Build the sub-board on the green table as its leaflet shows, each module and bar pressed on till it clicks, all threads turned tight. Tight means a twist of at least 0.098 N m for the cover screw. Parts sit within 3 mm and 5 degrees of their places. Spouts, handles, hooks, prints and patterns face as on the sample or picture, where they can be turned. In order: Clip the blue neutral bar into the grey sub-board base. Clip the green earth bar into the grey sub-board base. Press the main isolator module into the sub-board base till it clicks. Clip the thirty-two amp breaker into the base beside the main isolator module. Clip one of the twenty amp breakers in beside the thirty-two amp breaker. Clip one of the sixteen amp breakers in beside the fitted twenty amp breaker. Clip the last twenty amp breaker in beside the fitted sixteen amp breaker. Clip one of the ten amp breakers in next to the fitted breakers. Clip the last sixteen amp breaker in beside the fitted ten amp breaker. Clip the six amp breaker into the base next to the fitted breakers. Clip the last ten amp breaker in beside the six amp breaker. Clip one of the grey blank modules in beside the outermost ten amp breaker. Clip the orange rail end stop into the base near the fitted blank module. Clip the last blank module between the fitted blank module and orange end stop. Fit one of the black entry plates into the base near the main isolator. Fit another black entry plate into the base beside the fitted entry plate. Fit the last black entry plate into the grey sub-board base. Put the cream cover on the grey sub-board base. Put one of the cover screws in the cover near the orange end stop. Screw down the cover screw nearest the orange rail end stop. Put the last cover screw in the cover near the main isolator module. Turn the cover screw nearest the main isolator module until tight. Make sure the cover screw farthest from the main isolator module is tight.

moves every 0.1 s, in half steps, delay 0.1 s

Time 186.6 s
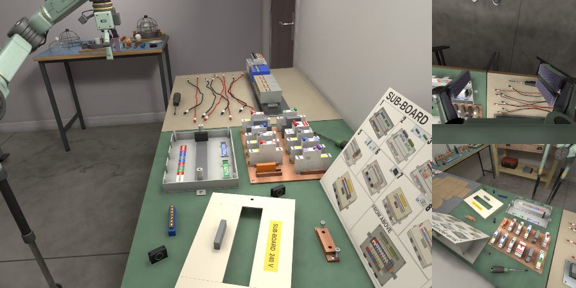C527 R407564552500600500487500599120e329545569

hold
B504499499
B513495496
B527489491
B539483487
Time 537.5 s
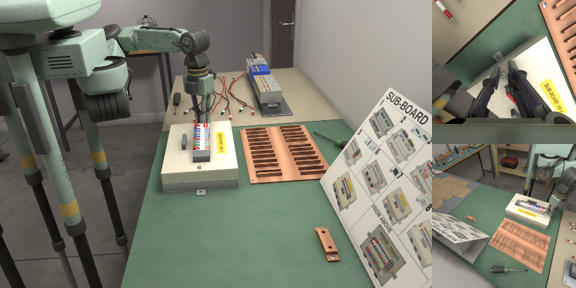C527 R482611509500600500591500459016e406551558

R494500502500382500500e484472488
R494500500500384500500e490492495
R494500500500384500500e494504500
R495500497500384500500e493492495
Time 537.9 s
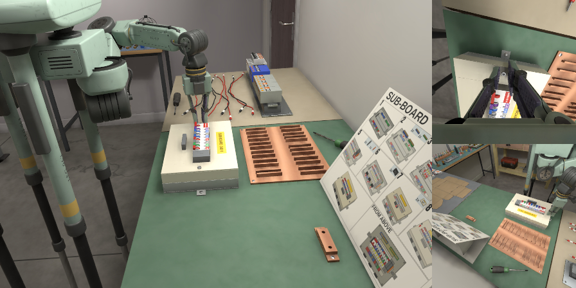C527 R481611509500600500592500540016e403547556

R496500495500384500500e496496498
R496500495500386500500e500502500
R496500495500388500500e499498498
R498500494500386500500e503502500
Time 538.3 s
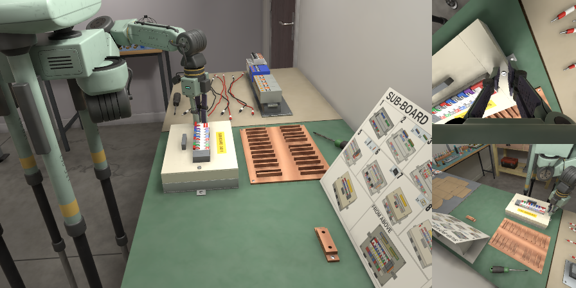C527 R480611508500600500532500595016e403547555

R499500493500384500500e504498499
R502500493498386501500e507500502
R502500496498388501500e512514505
R502500496500398500500
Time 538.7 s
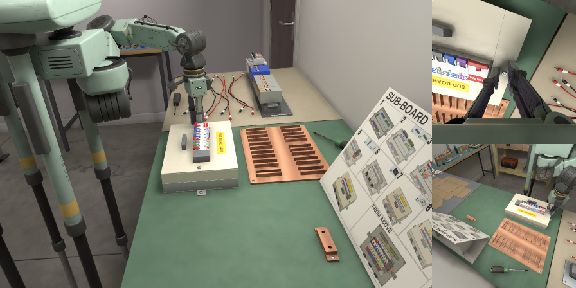C527 R480611507500600500452500588016e404547556

R505500496500412500500e504496499
R503500497500436500500e508508503
R502502499500460500484
R500502500500482500500
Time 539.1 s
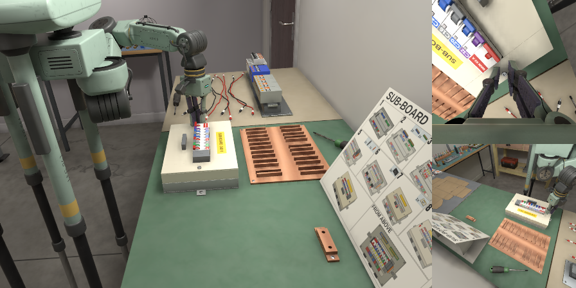C527 R481611507500600500417500555015e405548556

hold
hold
hold
hold
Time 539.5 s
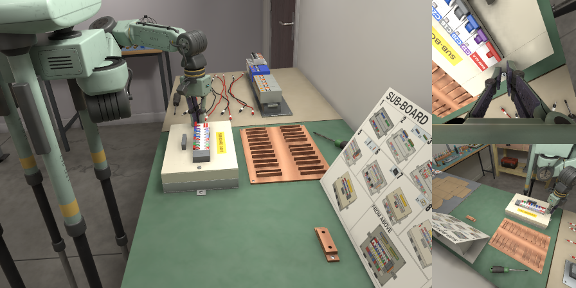C527 R480611507500600500415500553009e405547556

hold
hold
R502500499500502500500
R500500500500516500500
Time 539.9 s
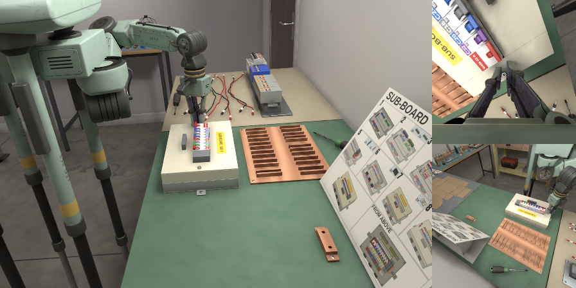C527 R481611507500600500415500553009e405547556

R500500500500538500500
R498500501500568500500
R498500504500594500500
R498500504499608498500e509560516
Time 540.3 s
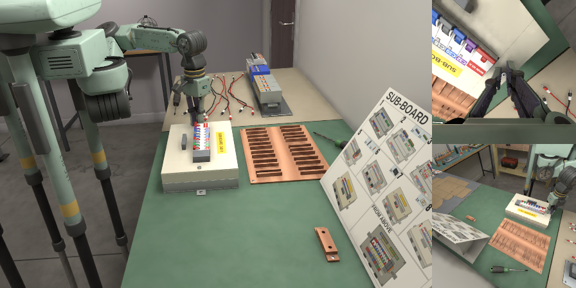C527 R480611507500600500447500585009e406555559

R500500506499614498500
R500500506500618500500e512554514
R500500506500616500500e504522505
R502500506500616500500e503504500
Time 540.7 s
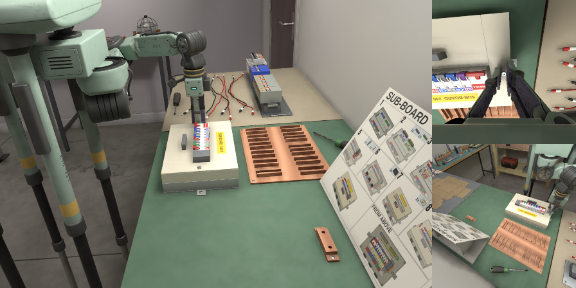C527 R480611508500600500526500597009e408564561

R502500506500616500500e499494498
R504500505500616500500e503500500
R505500503500614500500e503496500
R507500502500616500500e505504503
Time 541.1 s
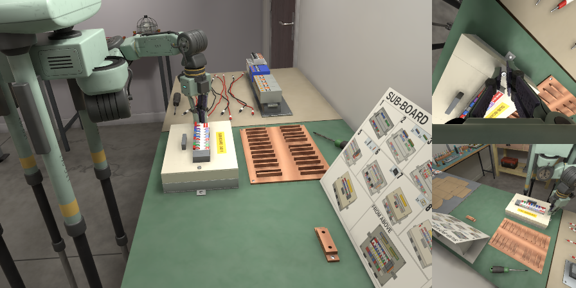C527 R481611509500600500589500546009e408564561

R507500502500616500500e504498502
R506500500499616498500e506504500
R507500499499616498500e503496500
R506500498499618498500e510510502
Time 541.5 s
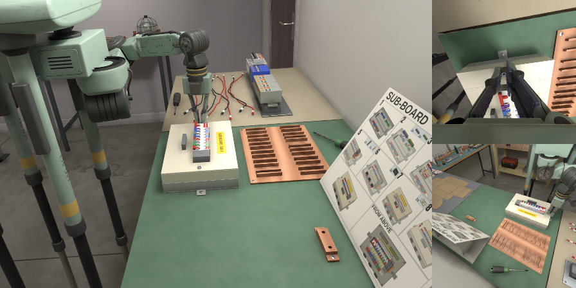C527 R482611509500600500594500465009e409564561

R507500496500616500500e510498502
R506500495500614500500e511506504
R505500493499614498500e503494500
R503500495499604498500e498498501
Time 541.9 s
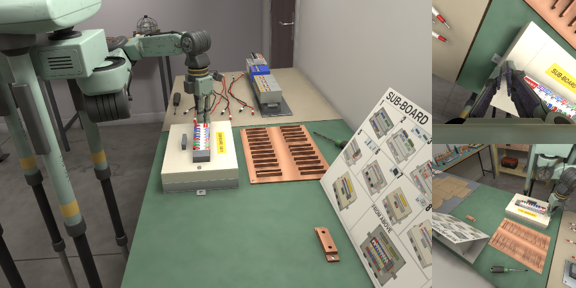C527 R483611509500600500539501408009e412564562

R500500494499592498500
R500500494500564500500
R500500497500540500500e510514502
R500500497500520500500
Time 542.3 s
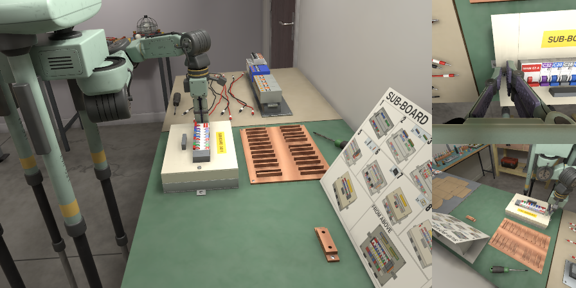C527 R483611508500600501491501400009e413567562

R500500500
hold
hold
R500500500500500500510
R500500500500500500507
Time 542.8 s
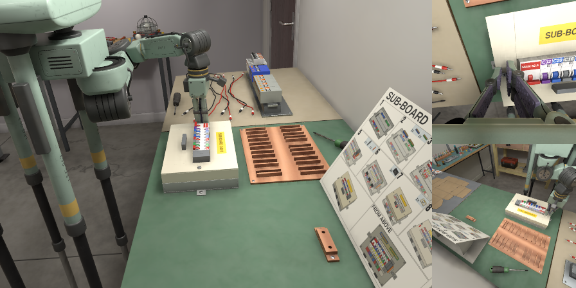C527 R483611508500600501488501401009e413567562

hold
hold
R500500500500492500500
R500500500500480500500
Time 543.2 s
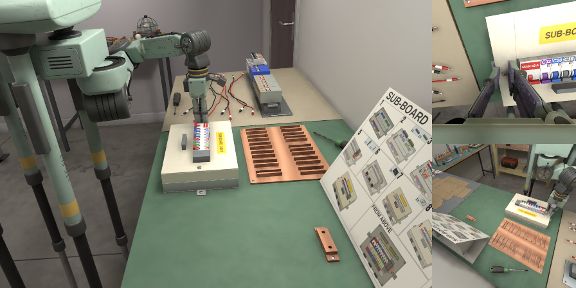C527 R483611508500600501488501401016e413567562

R500500503500464500500
R500500503500448500500e490476495
R500500503500448500500
R500500503500460500500
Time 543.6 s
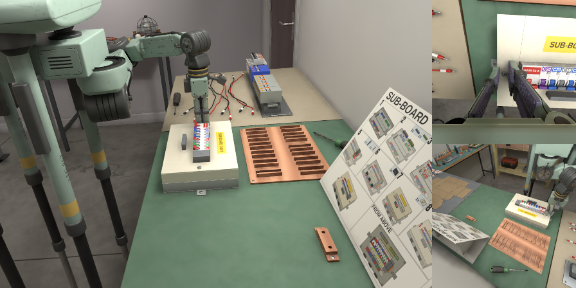C527 R483611508500600501517501401016e412563561

R498502501500478500484
hold
R500502500500498500500
hold
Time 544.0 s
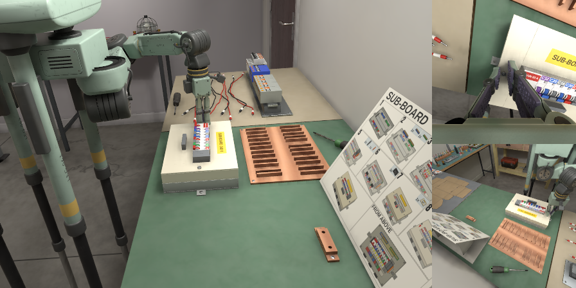C527 R483611508500600501531501405010e411563561

hold
hold
hold
hold
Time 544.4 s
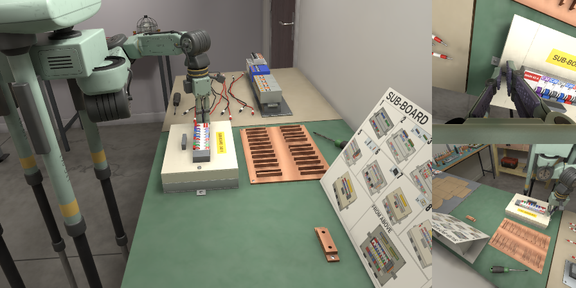C527 R483611508500600501531501405009e411563561

hold
hold
R502500499500510500500e500498500
R502500499500520500500e498500501
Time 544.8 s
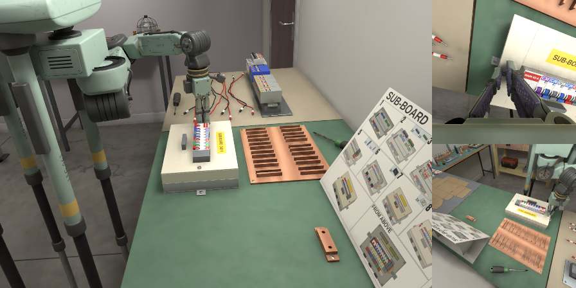C527 R483611508500600501531501405009e411563561

R502500499500524500500
R502500499499524498500
R500500497499524498500
R500500497500522500500
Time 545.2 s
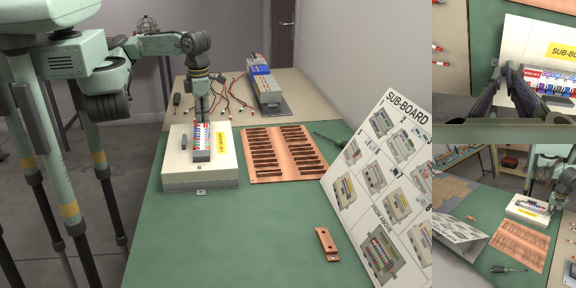C527 R483611508500600500514500401009e412565562

R500500497500516500500
hold
R500500500
R500500500498500501500
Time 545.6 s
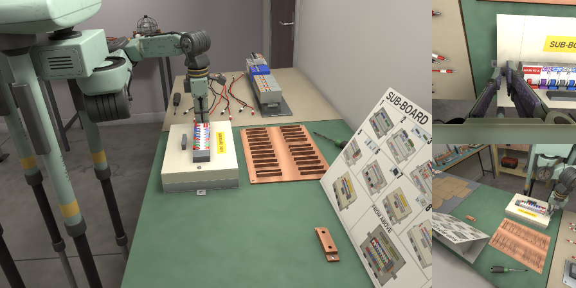C527 R483611508501600501505501400009e412566562

hold
R500500500500502500500
R499500498500510500500
R500500497500518500500
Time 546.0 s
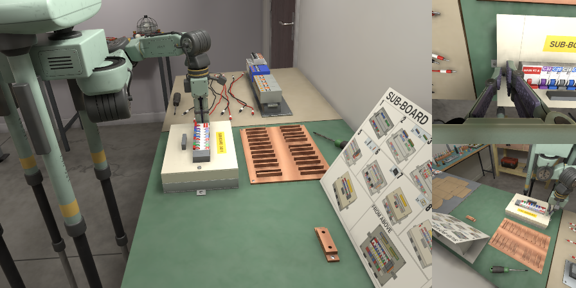C527 R483611508500600500504500400009e412566562

R500500497500524500500e504506502
R500500497500524500500
R500500500500516500500
R500500500
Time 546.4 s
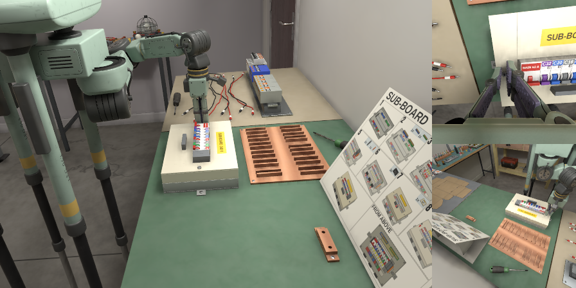C527 R483611508500600501489501401009e413567562

hold
hold
R500500500500500500510
R500500500500500500507
hold
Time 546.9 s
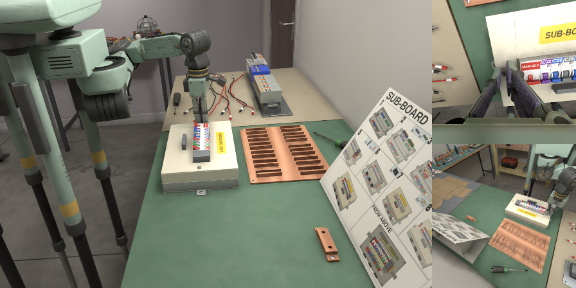C527 R483611508500600501488501401010e413568562

hold
R500500500500492500500
R500500500500476500500
R500500503500448500500e490476495
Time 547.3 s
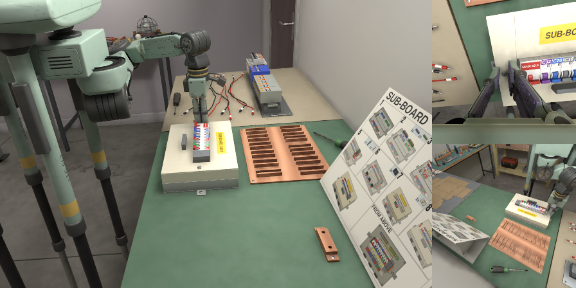C527 R483611508500600501492501400016e413567562

R500500506500418500500e482460492
R498500507500398500500
R497500505500388500500e475450487
R495500504500384500500e474444483
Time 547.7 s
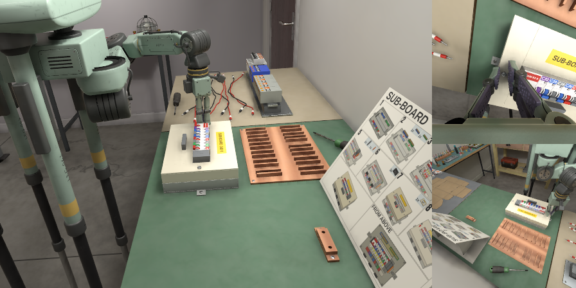C527 R483611509500600500550500414016e409558560

R495500504500382500500
R494500502500386500500e477446480
R494500502500384500500e481456482
R494500500500386500500e486480491
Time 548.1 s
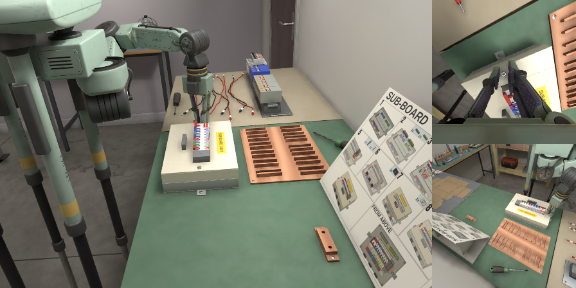C527 R482611509500600501598500480016e404547556

R494500500500386500500e494504500
R496500498500392500500e494500500
R495500497500402500500e496498498
R495500497500424500500e498508501
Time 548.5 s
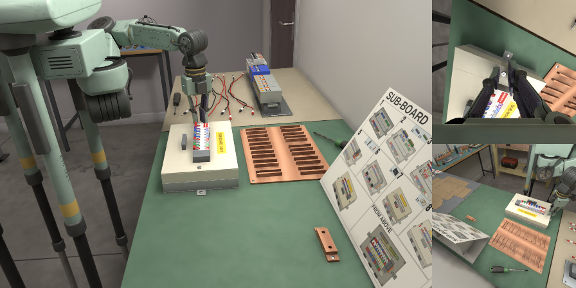C527 R481611509500600500583500556016e403547556

R499500498500450500500
R500502500500472500484
hold
hold
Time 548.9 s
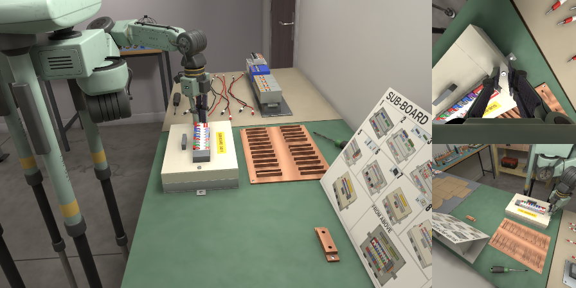C527 R480611509500600500560500580015e403547556

hold
hold
hold
hold
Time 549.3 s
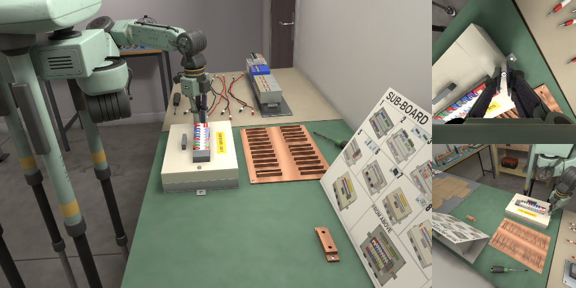C527 R480611509500600500560500580009e403547556

hold
R500500500500510500500
R501500502500526500500
R503500503500552500500
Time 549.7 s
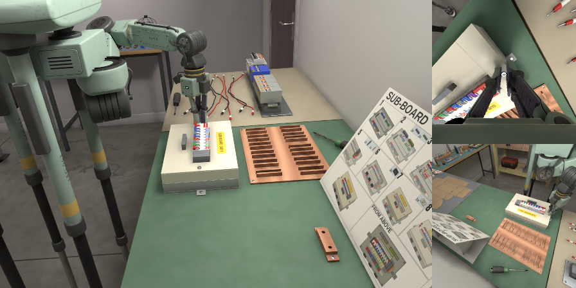C527 R480611509500600500564500577009e403549556

R504500502500582500500e514540517
R507500502500604500500
R507500502500614500500e519552518
R507500502499614498500
